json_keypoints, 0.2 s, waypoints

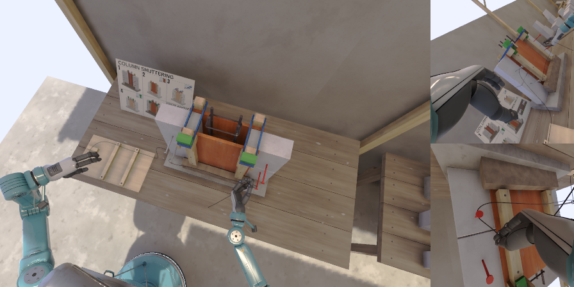R 694 -365 255, 86 -35 37, 51 70 -51, 0, tips 14 44 124, 23 49 125, 5 48 125. L 556 236 363, 50 -28 -82, -57 61 -56, 66, tips 15 -6 125, 21 -87 126, 4 -87 126. Base. Camera 460 -259 1203, 35 8 -93, 29 -96 2
{"right": {"points": [591.2, -322.3, 210.3, 689.1, -371.8, 259.9, 699.2, -357.9, 249.7], "thumb": [14.5, 43.9, 123.9], "index": [22.9, 49.0, 125.3], "middle": [4.7, 47.8, 125.1]}, "left": {"points": [496.0, 269.4, 461.6, 531.4, 261.6, 339.4, 580.3, 209.6, 387.1], "thumb": [15.4, -6.1, 124.6], "index": [21.2, -87.1, 125.8], "middle": [4.5, -86.9, 125.6]}, "base": [0.0, 0.0, 0.000]}

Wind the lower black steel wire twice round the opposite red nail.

{"right": {"points": [588.8, -318.2, 204.1, 687.3, -364.6, 255.6, 697.3, -351.4, 244.4], "thumb": [16.5, 59.1, 117.7], "index": [20.1, 38.3, 120.7], "middle": [4.9, 43.0, 122.7]}, "left": {"points": [495.9, 269.8, 461.7, 531.2, 262.0, 339.4, 580.3, 209.8, 387.3], "thumb": [15.0, -5.4, 124.6], "index": [21.2, -87.4, 125.7], "middle": [4.6, -87.0, 125.6]}}
